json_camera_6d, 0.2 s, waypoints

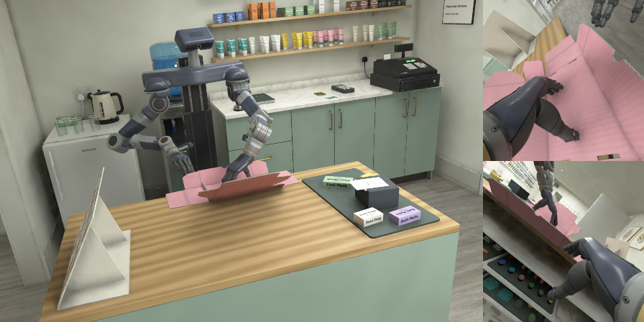R -235 71 1808, 35 91 -19, 34 -32 -88, 96, tips 15 -9 124, 21 102 125, 4 103 126, -13 103 121, -27 99 105. L -15 101 1655, 7 94 33, 90 -20 38, 96, tips 15 11 122, 21 -104 125, 4 -105 125, -13 -105 122, -28 -103 103. Base. Camera 1555, -8 -93 -35
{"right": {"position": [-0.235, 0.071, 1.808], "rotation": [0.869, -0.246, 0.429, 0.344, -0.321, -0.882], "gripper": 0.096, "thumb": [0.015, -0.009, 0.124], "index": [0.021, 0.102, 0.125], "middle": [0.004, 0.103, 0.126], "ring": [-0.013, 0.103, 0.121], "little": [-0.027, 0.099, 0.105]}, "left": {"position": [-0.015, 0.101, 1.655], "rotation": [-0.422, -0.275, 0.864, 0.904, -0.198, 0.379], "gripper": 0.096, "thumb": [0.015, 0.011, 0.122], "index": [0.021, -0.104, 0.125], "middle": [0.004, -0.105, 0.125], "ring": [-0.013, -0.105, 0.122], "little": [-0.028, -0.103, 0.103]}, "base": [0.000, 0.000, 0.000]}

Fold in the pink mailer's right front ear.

{"right": {"position": [-0.261, 0.092, 1.783], "rotation": [0.870, -0.246, 0.428, 0.344, -0.318, -0.883], "gripper": 0.096, "thumb": [0.015, -0.009, 0.125], "index": [0.021, 0.102, 0.125], "middle": [0.004, 0.103, 0.126], "ring": [-0.013, 0.104, 0.121], "little": [-0.028, 0.101, 0.104]}, "left": {"position": [-0.013, 0.111, 1.661], "rotation": [-0.414, -0.285, 0.864, 0.908, -0.191, 0.372], "gripper": 0.085, "thumb": [0.009, 0.005, 0.123], "index": [0.021, -0.104, 0.125], "middle": [0.005, -0.102, 0.126], "ring": [-0.013, -0.105, 0.121], "little": [-0.028, -0.103, 0.103]}, "base": [0.000, 0.000, 0.000]}
